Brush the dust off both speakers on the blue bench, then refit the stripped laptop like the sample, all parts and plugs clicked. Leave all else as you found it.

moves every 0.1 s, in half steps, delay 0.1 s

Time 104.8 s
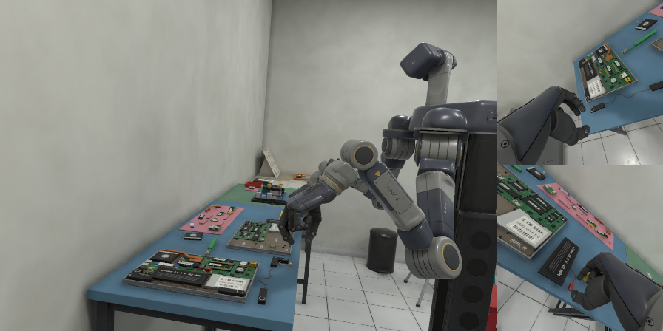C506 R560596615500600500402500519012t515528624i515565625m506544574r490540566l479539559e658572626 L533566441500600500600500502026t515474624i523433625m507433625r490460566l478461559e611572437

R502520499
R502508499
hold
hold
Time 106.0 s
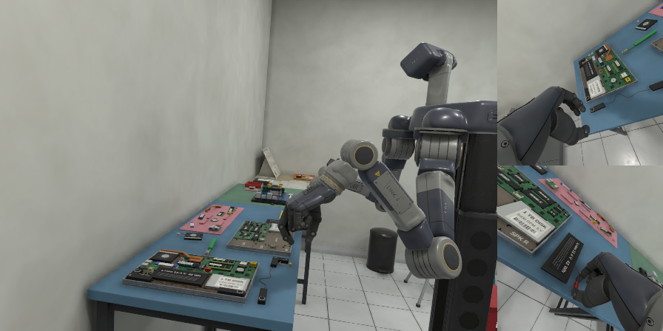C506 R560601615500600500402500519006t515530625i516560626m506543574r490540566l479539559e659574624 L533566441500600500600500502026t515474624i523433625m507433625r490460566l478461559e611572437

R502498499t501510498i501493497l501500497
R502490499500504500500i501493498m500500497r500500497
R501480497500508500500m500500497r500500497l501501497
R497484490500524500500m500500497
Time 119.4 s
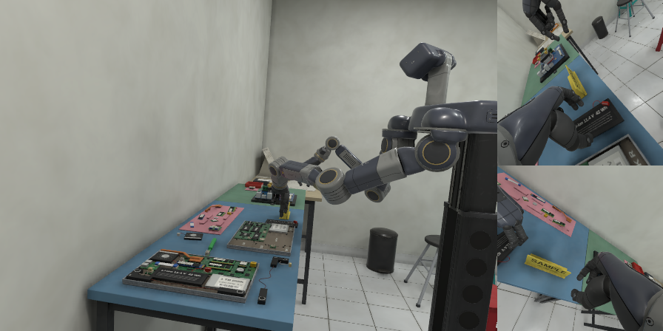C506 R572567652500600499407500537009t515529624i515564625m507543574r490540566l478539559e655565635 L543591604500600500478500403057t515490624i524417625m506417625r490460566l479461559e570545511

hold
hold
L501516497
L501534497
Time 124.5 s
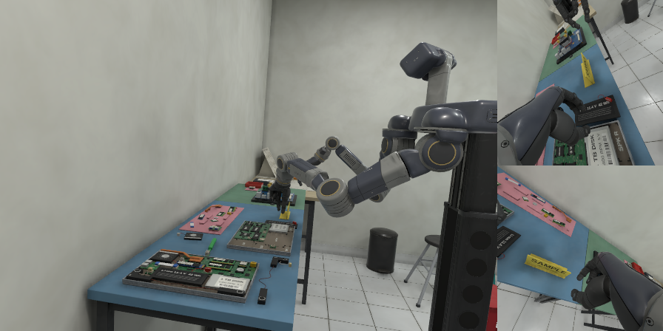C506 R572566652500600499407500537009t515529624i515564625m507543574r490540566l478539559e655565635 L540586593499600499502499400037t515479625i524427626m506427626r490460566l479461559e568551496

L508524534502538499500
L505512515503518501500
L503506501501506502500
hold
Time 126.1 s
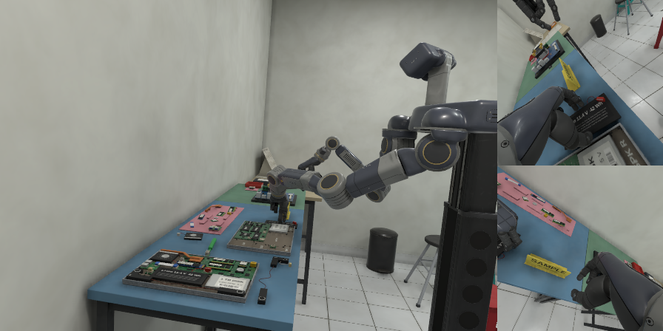C506 R573567652500600499407500537009t515529624i515564625m507543574r490540566l478540559e655565635 L541600601499600500477500403053t515487625i524419626m506419625r490460566l479461559e572548509

Lt500495500i500504500m500504500
Lt500494500i500505500m500505500
L501500497i500505500m500505500
Lt500495500i500506500m500505500
Lt500500499i500506500m500505500
Li500506500m500501500
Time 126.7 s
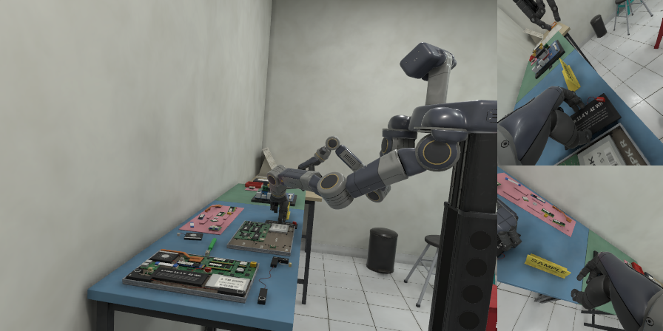C506 R573566652500600499407500537009t515529624i515564625m507543574r490540566l478539559e655565635 L541600601499600500477500403045t515483625i524424626m506422626r490460566l479461559e572548509

Lt500492499i499504499m500504499
Lt502478496i499510498m500510497r500500497l500500498
Lt502472494i498512497m500512496
Lt502479496i499510498m500510497r500500497l501500497
Lr500500497
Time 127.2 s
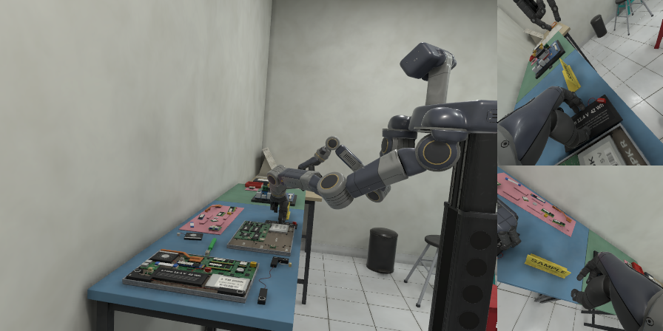C506 R573567652500600499407500537009t515529624i515564625m507543574r490540566l478539559e655565635 L541600601499600500477500403024t516469622i523431625m506430624r490460564l479461558e572548509

Lr500500497l501500498
Lt500499500i500503499l500499498
Lt500498500i500504499m500501500r500499498
Lt500497499r500499498l500499498
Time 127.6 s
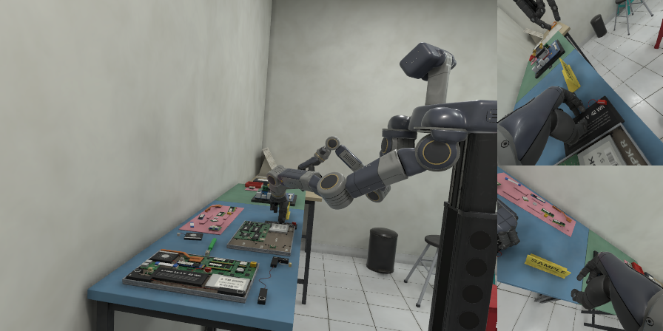C506 R572567652500600499407500537009t515529624i515564625m507543574r490540566l478539559e655565635 L541600601500600500477500403014t517462620i523433624m506433623r490460561l479460555e572548509

L503498496t500496499i499505499m500502500
Lt500496499r500499498l500499499
Lt500497498i499506498m500502499l500499499
Lt500497498
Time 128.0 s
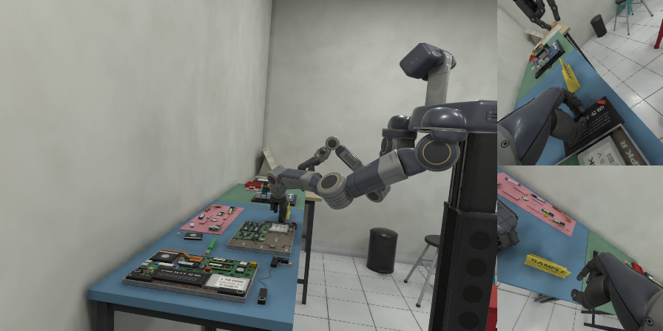C506 R573567652500600499407500537009t515529624i515564625m507543574r490540566l478539559e655565635 L541600601500600500477500403008t517458619i522434624m506435623r490458558l479459553e572548509

L501498497t500497499i500506498m500502499l500500499
Lt500497499i500506498r500499499l500500499
Li500506498
Lt501497499i499506499m500502500
Lt501497499i499506499r499500499
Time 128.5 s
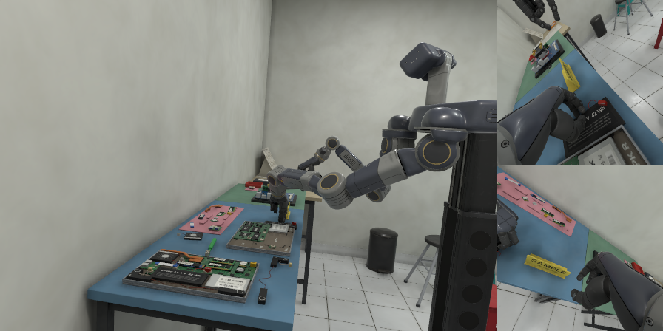C506 R572567652500600499407500537009t515529624i515564625m507543574r490540566l478539559e655565635 L541600601500600500477500403003t517454617i523436623m506437622r490457557l478459552e572548510

Lt501497498i499506498m500502499
Lt500498499l500499499
Lr500499499
hold
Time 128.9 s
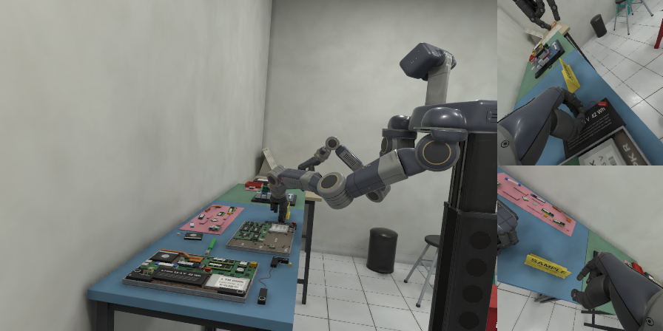C506 R572567652500600499407500537009t515529624i515564625m507543574r490540566l478539559e655565635 L541600601500600500477500403000t518451616i522437623m506439621r490458557l478459552e572548510

hold
hold
hold
hold
hold
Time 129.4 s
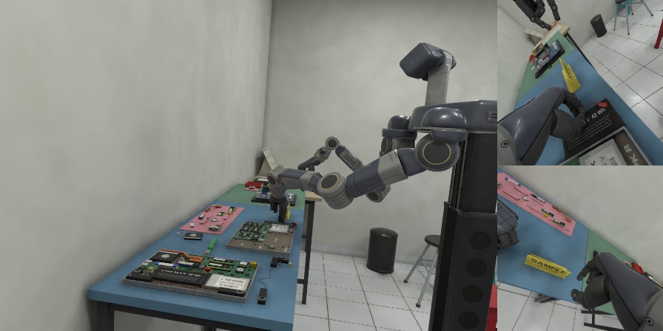C506 R572567652500600499407500537009t515529624i515564625m507543574r490540566l478539559e655565635 L541600601499600500477500403000t518451616i522438623m506439621r490457556l478458551e572548510

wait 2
Li500504499
hold
Lt501490496i499513497m500510498
Lt500493498i499510498m500508499r500499499l500500499
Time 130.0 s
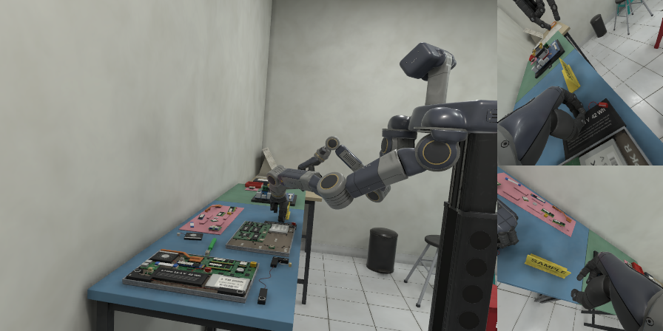C506 R572567652500600499407500537009t515529624i515564625m507543574r490540566l478539559e655565635 L541600601499600500477500403000t518451616i522441622m506439621r490457556l478458551e572548509

Lt498517508i502492503m500493505r500501502l501501502
L502500499t498512508i502497503m500496505r500503510l501503509
L503504501i501498502m500498503
L505506506t499500502m500503501
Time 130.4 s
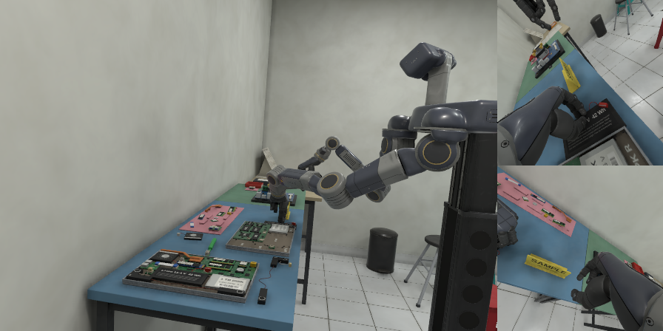C506 R572566652500600499407500537009t515529624i515564625m507543574r490540566l478539559e655565635 L541600601499600500477500403005t516460622i523441624m506439624r490458559l478460554e572548510

L506508512t499497501i500503501m500504501
L506510517t500495500m500504500
L507512519t500492499i500505500m500505500
L507510514i500507500m500505500
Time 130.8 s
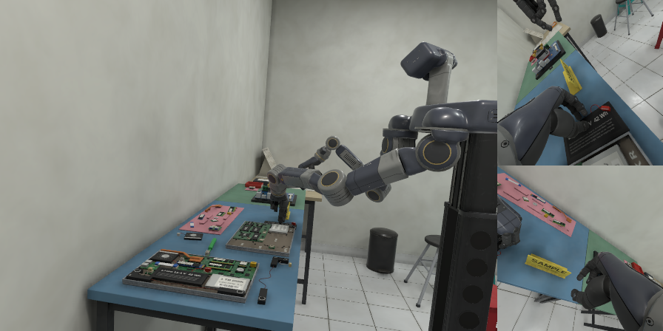C506 R573566652500600500407500537009t515529624i515564625m507543574r490540566l478539559e655565635 L542599603499600500477500403007t515466626i524443626m506444626r490459566l479461560e572546513

L505506511t500489497i500503499m500501499
L505488506t502475491i498509496m499507496r500500498l500500498
L504466500t504466484i497513493m499512492r500500497l501500497
L501454497t504467483i496515493m499514492
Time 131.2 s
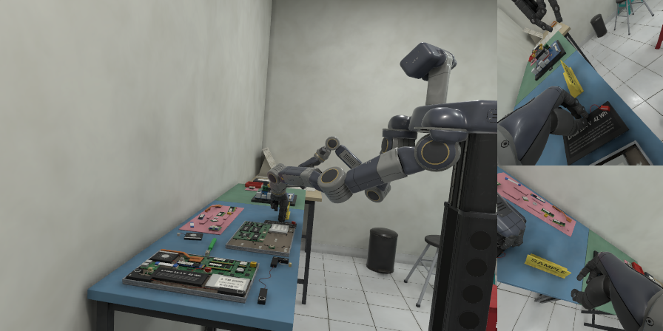C506 R572567652500600499407500537009t515529624i515564625m507543574r490540566l478539559e655565635 L542599606500600500477499403000t515456624i523448625m506448624r490459565l478461559e573544516

L503462496t503478489i497511495m499510495r500500497l501499497
L503478496t501488494i499507497m498505498r500500497
L501490497t501497498i503503499m500501500l500500498
Lt500501500i501500500m500499501r500499497l500500498
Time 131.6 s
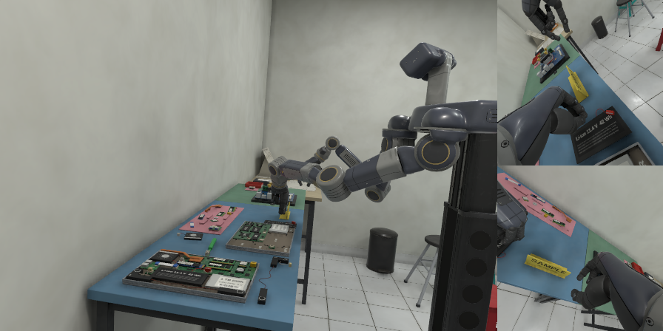C506 R573566652500600499407500537009t515529624i515564625m507543574r490540566l478539559e655565635 L542591606499600500477500403000t515453623i523448625m505449624r490459561l479460555e571543514

Lm500499501l500500498
Ll500499499
Lt500499499r500499500
L503498496r500500501l500500501
L499500489502498499500t499505501i501496501m500495501r500500502
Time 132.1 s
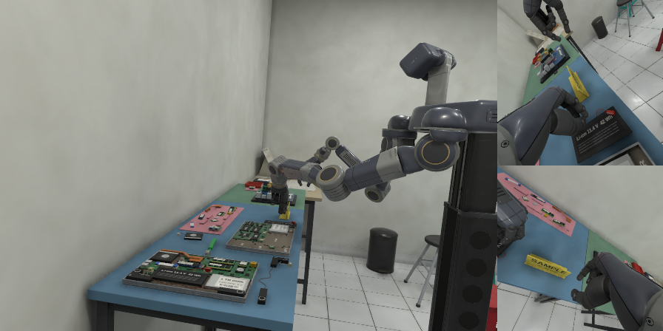C506 R572566652500600499407500537009t515529624i515564625m507543574r490540566l478539559e655565635 L542591606499600500477500403000t515455623i524447625m505448625r490458559l478459553e571543514

L495502478t499520502i503483502m500482502r500502503l501501504
L493502472502496499500t499531501i502473501m500473501r500503504l500501504
L493502472502496499500t500528500i501476499m501476500r500502504l500500503
L496500479502498499500i498486498m501486499r500500502l500500502
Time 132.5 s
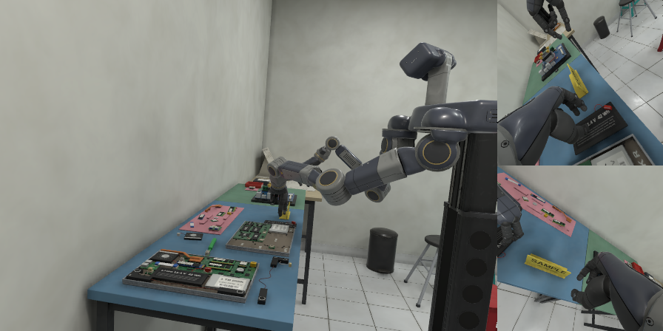C506 R572567652500600499407500537009t515529624i515564625m507543574r490540566l478539559e655565635 L541591602500600501479501402036t514478625i527426627m505426627r490461563l478461557e571545510

L501500488r500499501
L502500495i498499500r500499501l500500501
L501498497t501500500m501500499l500500501
Lr500499502
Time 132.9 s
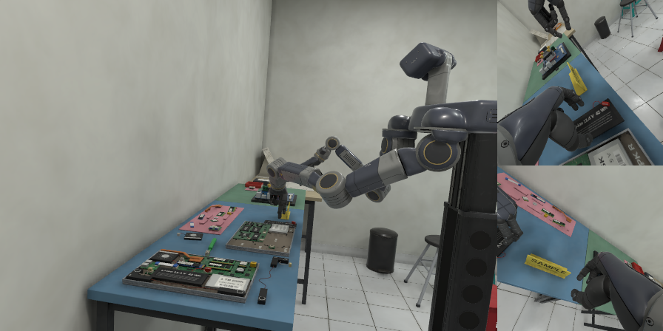C506 R573567652500600499407500537009t515529624i515564625m507543574r490540566l478539559e655565635 L540592600501600502480502402056t514489624i524418626m506417626r490460565l478460559e570547508

hold
Lr500500501
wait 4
L503516496501498502500
L502534495
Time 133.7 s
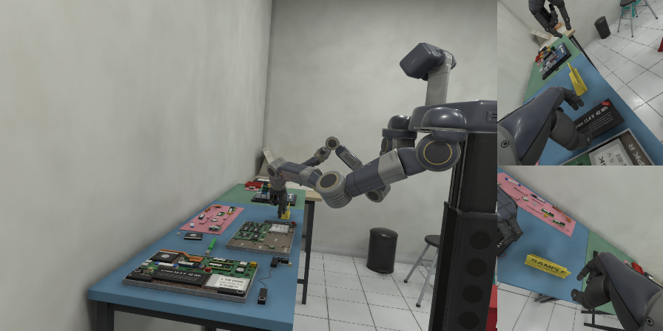C506 R572567652500600499407500537009t515529624i515564625m507543574r490540566l478539559e655565635 L540593600500600502480502402055t515488624i524418626m507418625r490460566l478461559e570548507

L502538495
L501532497
L502520499
L502508499
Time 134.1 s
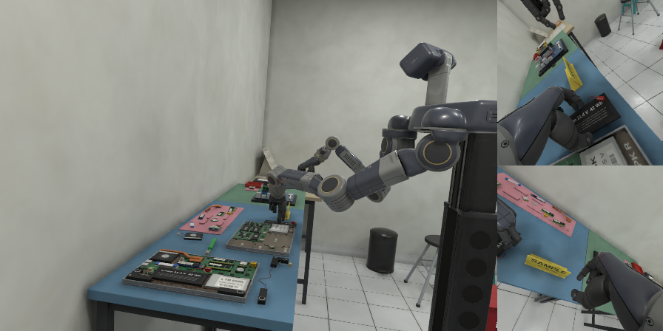C506 R572567652500600499407500537009t515529624i515564625m507543574r490540566l478539559e655565635 L540600600500600502481502402055t515488624i524418626m507418625r490460566l478461559e572550508

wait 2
Lm500504500
Lm500505500
Lt500499500m499500500
Lt500491500i499504500m499502500r500500499l501500499
Lr500500498l501500498
Lm500503500r500500497
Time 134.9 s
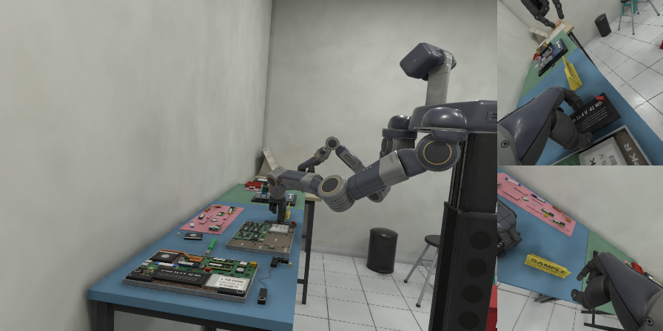C506 R573567652500600499407500537009t515529624i515564625m507543574r490540566l478539559e655565635 L540600600500600502481502402054t515487624i524419626m506419625r490460566l479461559e572550508

Lm500504499
Lt501492499i500504499r500499498l500500499
Lt501492499
Lt501491499i500504500m500504500l500500499
Lt501490499i500504500m500505500r500500499
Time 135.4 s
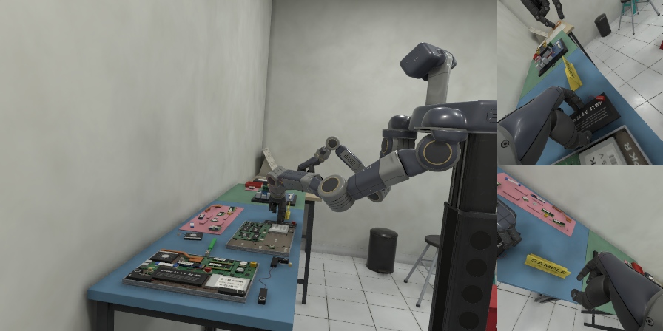C506 R573567652500600499407500537009t515529624i515564625m507543574r490540566l478539559e655565635 L540600600500600502481502402048t515484624i523421625m506420625r490459563l479460557e572550508

Lt501490499l500500499
Lt501491499i500503500m500506499r500500499
Lt501490499i500504500r499499499l500499499
L503498496t501488498i500504499m500507498r499499498
L503494496t501487498i500505499l500500499
L503490496
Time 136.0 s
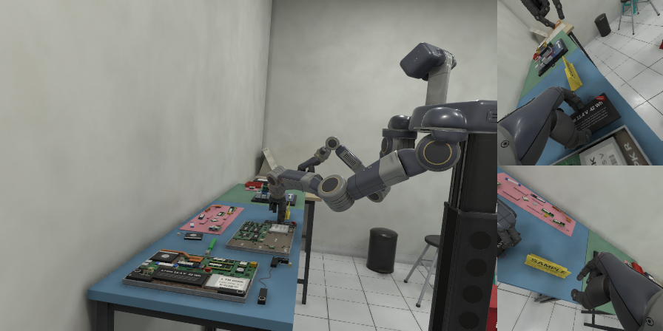C506 R572567652500600499407500537009t515529624i515564625m507543574r490540566l478539559e655565635 L540600600500600502481502402045t515482624i524423625m506420625r490459561l478459555e572550508

L501488497t501485497i499506499m500508498r500500499l501500499
hold
Lt502483497i499507499m500510498l500499499
Lt502481496i499508499r500499499
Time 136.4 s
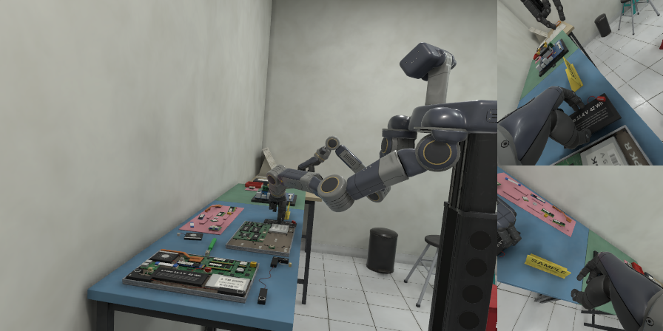C506 R573566652500600499407500537009t515529624i515564625m507543574r490540566l478539559e655565635 L540599600500600502481502402045t515482624i524423625m506420625r490459559l478459554e572550508

hold
Lt502479495m499511497r500499499l501500499
Lt502478495i499509499m499512497r500500499
L503492496
L503478492502496499500t503476494i499511498m500513496r500500499l500500499e490494489
L499462485500488500500
L494466462500472500500t503474493i499512498m500514496r500499498
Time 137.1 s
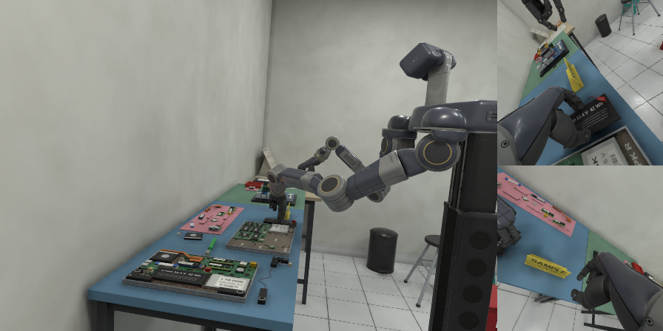C506 R572567652500600499407500537009t515529624i515564625m507543574r490540566l478539559e655565635 L540597600500600502482502402045t514482624i523423625m506420625r490458558l479459553e571549506

L493480441500456500500t503472493l500499499
L490492427500446500500
L490496422502440499500
L490498422502438499500
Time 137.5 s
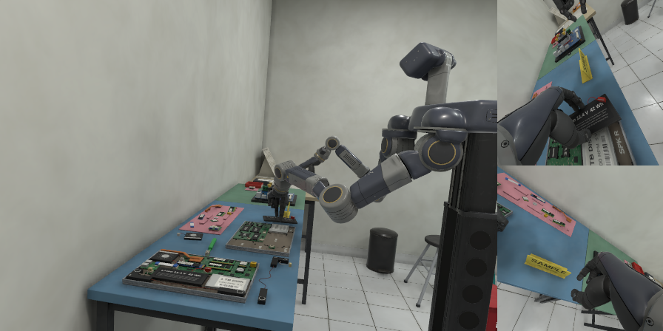C506 R572567652500600499407500537009t515529624i515564625m507543574r490540566l478539559e655565635 L538592588499600502512502401044t514481624i524424625m507420625r490457556l478458552e571556492

L491498424502438499500
L490498422500438500500
L489498420500438500500
L487498421500438500500e534530469
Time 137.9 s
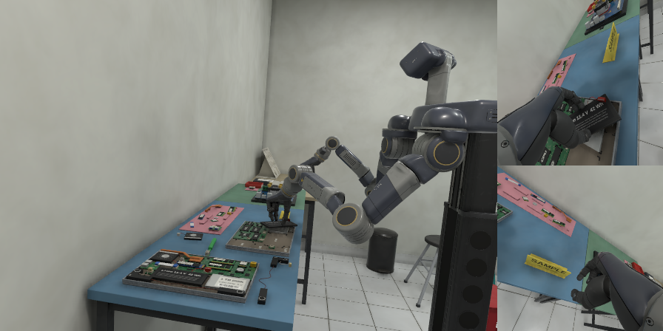C506 R572567652500600499407500537009t515529624i515564625m507543574r490540566l478539559e655565635 L536592571498600503556504417044t514481624i524424625m507420625r490457556l478458551e579567479

L487498421501438497500
L487500421501440497500
L490500422500440500500
L491504433500448500500
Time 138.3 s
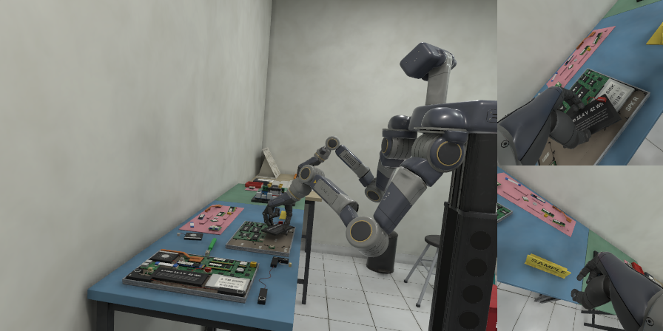C506 R572567652500600499407500537009t515529624i515564625m507543574r490540566l478539559e655565635 L533592554497600504588504452044t514481624i524424625m507420625r490457556l478458551e587573474

L494508447499460498500
L495510469499478498500
L498510487500492500500
hold
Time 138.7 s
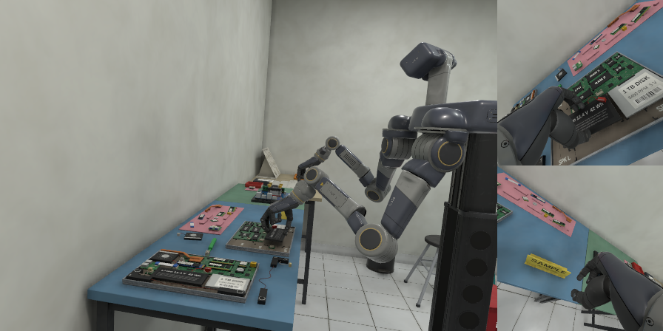C506 R573566652500600499407500537009t515529624i515564625m507543574r490540566l478539559e655565635 L531593543496600504598504480044t513481624i524424625m507420625r490457556l478458551e593577473

hold
hold
L503506496500498500500
L502512495500494500500
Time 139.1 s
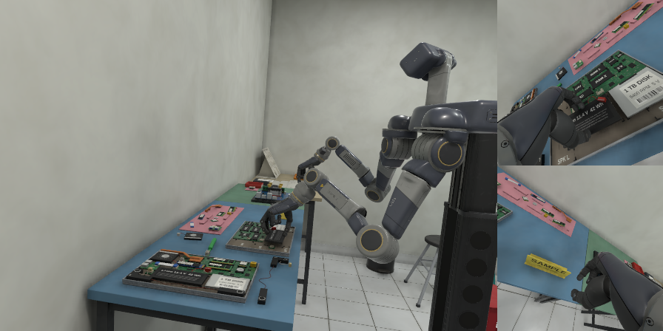C506 R572567652500600499407500537009t515529624i515564625m507543574r490540566l478539559e655565635 L531594543496600503598504481044t513481624i524424625m507420625r490457556l478458551e593577473

L502514495
L501510497502496499500
L500508496
hold
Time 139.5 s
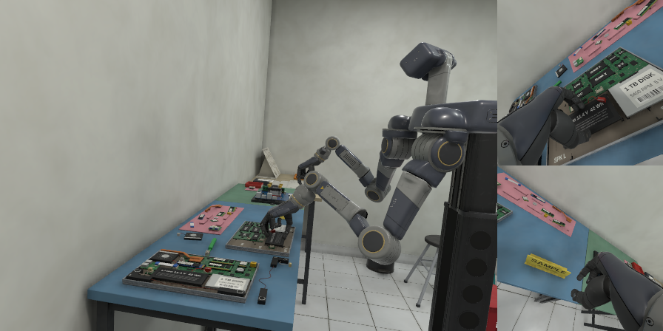C506 R573567652500600499407500537009t515529624i515564625m507543574r490540566l478539559e655565635 L531597543497600504599504485044t514481624i524423625m507420625r490457556l478458551e595578473

hold
L501506497t504474493
Lt503481496i499508499m499511498r500501502l501501501
Lt502494499i500502499m499505499r500503504l501501503
Lt502504500i500497500m499500500r500502506l500502504
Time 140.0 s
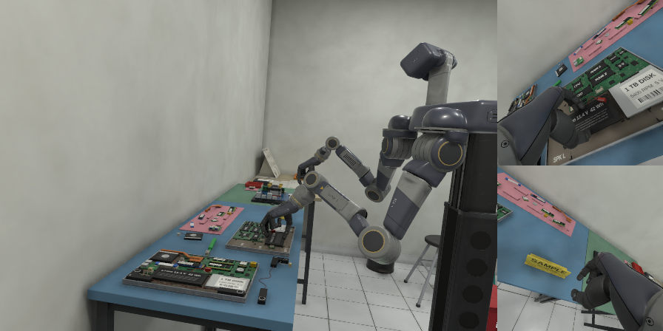C506 R573567652500600499407500537009t515529624i515564625m507543574r490540566l478539559e655565635 L531597543497600504599504485044t513481624i524424626m507420625r490458557l478459552e595578473

Lt502505500l501502506
Lt502506500i500496500r500500503l500501505
L503506496i500498500r500500502
Lt501506501r500500502l500500502
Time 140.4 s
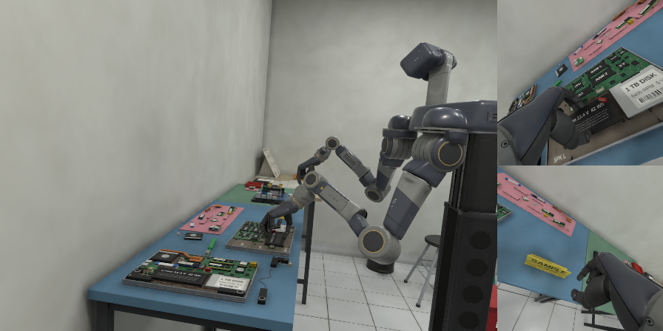C506 R572567652500600499407500537009t515529624i515564625m507543574r490540566l478539559e655565635 L531597542497600504599504485048t515483624i524421625m506420625r490460563l479461558e595578473

L504504498t501506501r500500502
L504492500t501506501i500501500r500500502
L506478499t500507501e484490499
L504468498t500502500
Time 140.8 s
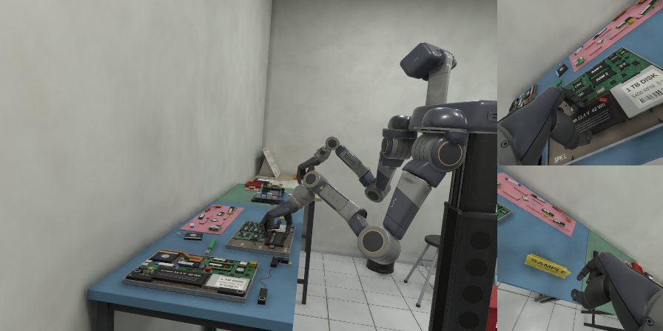C506 R572567652500600499407500537009t515529624i515564625m507543574r490540566l478539559e655565635 L531596542497600504599504485052t516487625i524420625m506420625r490460565l478461560e594578473

L501468497t499498500
L501480497t499496500
L501490497
hold
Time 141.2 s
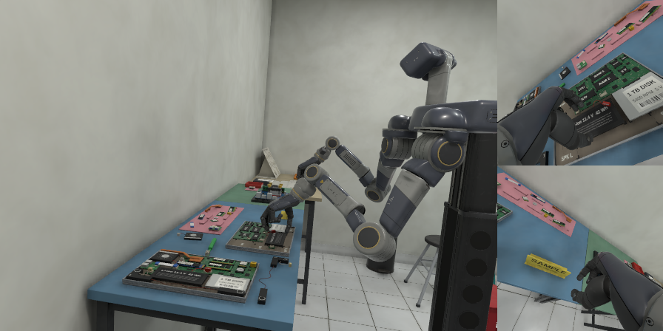C506 R572566652500600499407500537009t515529624i515564625m507543574r490540566l478539559e655565635 L531591542497600504599504485052t515488625i524420625m506420625r490460566l478461560e591576473

hold
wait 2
Lt500503500i499496501m500504498
Lt500511501i497487502m499518489
Lt500519500i494480500m499531471
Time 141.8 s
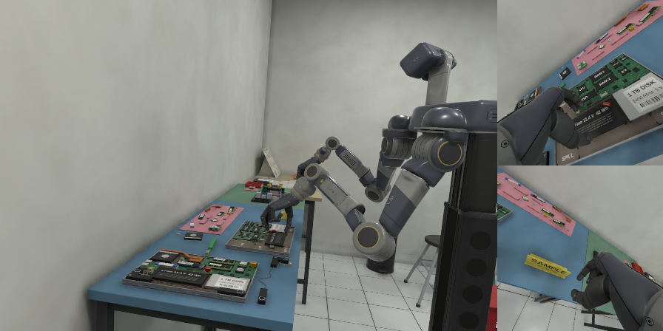C506 R572567652500600499407500537009t515529624i515564625m507543574r490540566l478539559e655565635 L531590542497600504599504485052t515488625i523418626m506423624r490460566l478461560e591576473

Lt500522498i493480497m500530458
Lm501515465
Lm501505483
Li499498499m501502493
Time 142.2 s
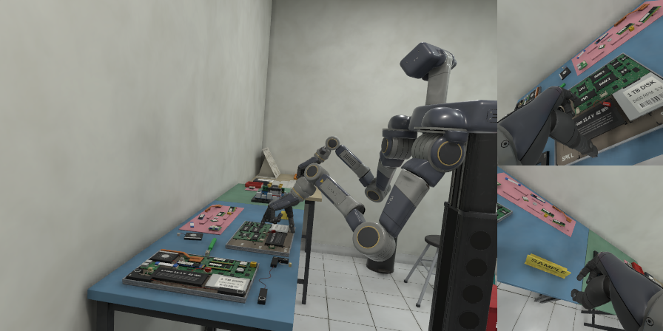C506 R572567652500600499407500537009t515529624i515564625m507543574r490540566l478539559e655565635 L531590542497600504599504485070t515510624i516396624m506455580r490460566l478461560e591576473

Lm500501495
Li499502501m500500496
L502500508498514501500t500492501i499515502
L498500523496536502500t501489501i500518497
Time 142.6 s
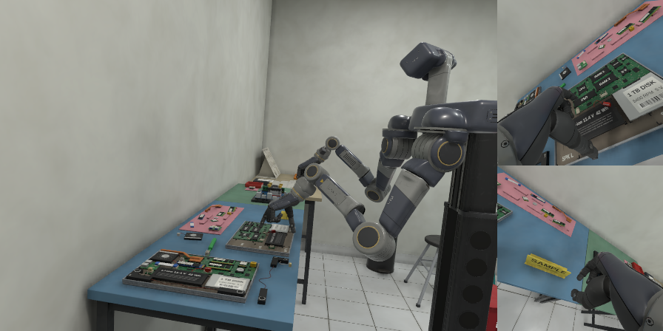C506 R572567652500600499407500537009t515529624i515564625m507543574r490540566l478539559e655565635 L531590543497600504599504484070t515511623i515396624m506456575r490460566l478461560e591576473

L496502536496554500500t500487500
L497502542494562501500t500489496i500510486
L497500542494564501500t500489490i501511485
L497500542496564500500t501488484i501511489
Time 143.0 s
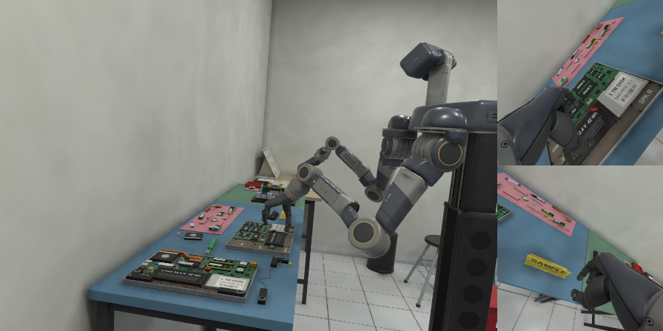C506 R572567652500600499407500537009t515529624i515564625m507543574r490540566l478539559e655565635 L530591551497600500584503445043t515495622i515418616m506456574r490460566l478461560e587573472

L497500530498550501500t501490486i502510495e468474498
L499500516500528500500t501489491i501510499
L501500506500512500500t500489497i501511500
Lt501488499i501505500
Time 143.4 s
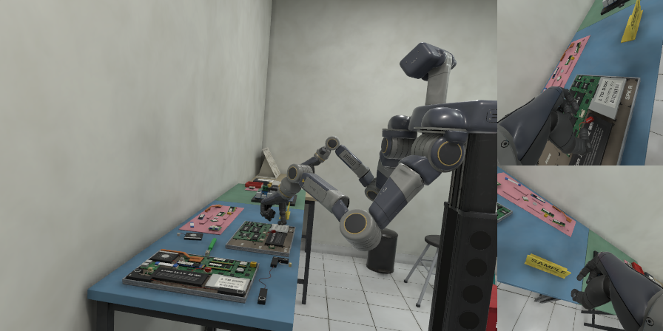C506 R572567652500600499407500537009t515529624i515564625m507543574r490540566l478539559e655565635 L529592557497600499563501422022t517481607i517431608m506456574r490460566l478461560e580568472

Li501504500
L501498497t501494500i500502500
Lt500503500
Lt500501499i501506498m500500498r500500499l500500499
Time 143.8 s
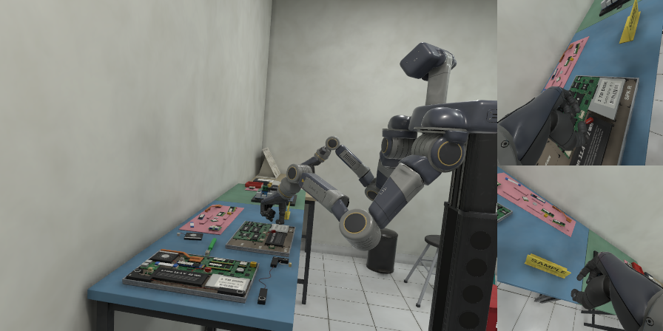C506 R573566652500600499407500537009t515529624i515564625m507543574r490540566l478539559e655565635 L529591557497600499562501422009t518470607i518437608m506456574r490460566l478461560e580568472

Lt500499500i500501500m501500500r500500501l501500500
L502514499t500496498i500504498m500500499r500500499l500500499
L504536498t501489496i501508496m500500498r500500497l500500497
L504542498t500499500i500498500m500500501r500500501l500500501
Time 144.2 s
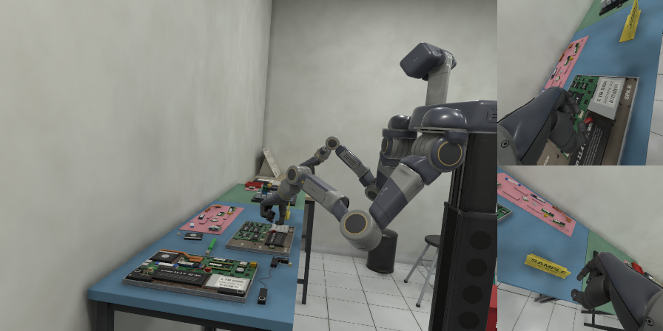C506 R572567652500600499407500537009t515529624i515564625m507543574r490540566l478539559e655565635 L529594557497600499562501422006t517469605i518440607m506457573r490460565l479461559e581568472

L501528497i499495502m500500502r500500502l500500501
L501512497r500500502
L501504497t500502501
hold
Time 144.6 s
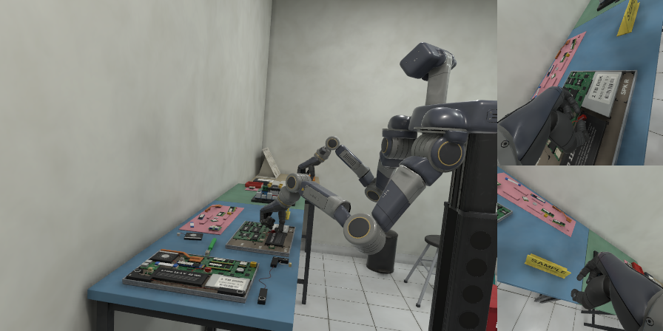C506 R572567652500600499407500537009t515529624i515564625m507543574r490540566l478539559e655565635 L529599557497600499562501422007t517469606i518437608m506457574r490460566l478461560e584570472

hold
Li500501500
Lt500495500i501505500
hold
Li501505500
Li500505500
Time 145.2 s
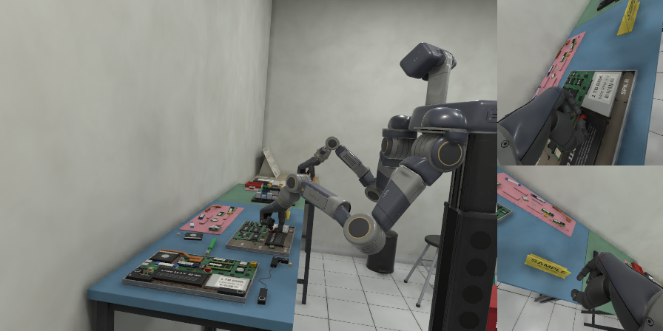C506 R572567652500600499407500537009t515529624i515564625m507543574r490540566l478539559e655565635 L529599557497600499562501422001t518465606i519441608m506457574r490460566l478461560e583570472

Li500505500
Lt500499500i500505500
Lt500502500i500501500
Lt500499499i500502498m500500498r500500498l501500499
